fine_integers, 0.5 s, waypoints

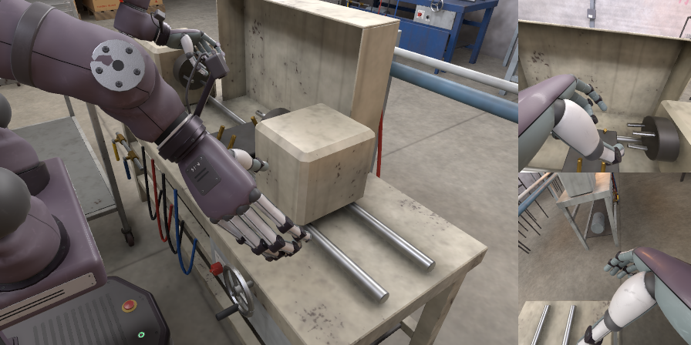R 419 -466 972, 73 4 -68, -19 -95 -25, 114, tips 15 -24 137, 21 109 141, 4 109 141, -13 110 136, -28 111 118. L 639 173 941, 37 -60 -71, -92 -35 -18, 40, tips 15 -3 140, 15 -81 141, 7 -35 80, -9 -32 70, -22 -32 63. Camera 176 -791 1301, 44 69 -57, 84 -54 0
41872,-46564,97209,-27137,4086,-11679,11420,1511,-2436,13742,2106,10920,14064,394,10946,14055,-1255,10998,13595,-2808,11107,11815,63850,17329,94081,21352,-15936,10277,4028,1510,-261,13974,1498,-8082,14063,654,-3498,7988,-904,-3215,7023,-2211,-3185,6258

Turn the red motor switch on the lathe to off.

41840,-46594,97204,-27133,4084,-11678,11420,1511,-2436,13742,2106,10921,14064,394,10946,14055,-1255,10998,13595,-2808,11107,11815,52166,1556,90069,27811,-9906,12069,3484,1462,-652,13954,1498,-7754,14063,655,-3498,8047,-855,-3216,7030,-2210,-3137,6280
